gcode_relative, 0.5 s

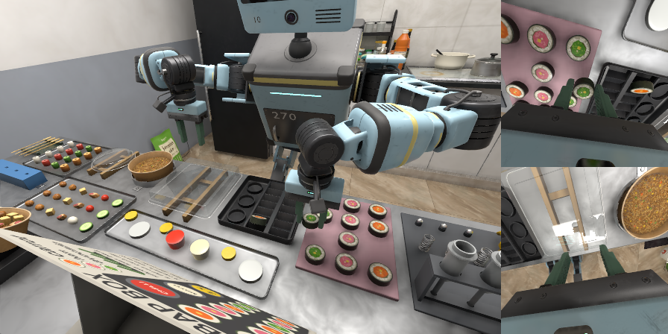R 412 -261 953, 1 0 -100, 0 -100 0, 56. L 539 141 868, -8 0 -100, 1 -100 0, 39. Base. Camera 948 187 1273, -76 -36 -54, -40 92 -5

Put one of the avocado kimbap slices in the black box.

T2 G91 G1 X4.7 Y-47.7 Z17.2 A0.3 B-20.8 C-0.2 S35.0
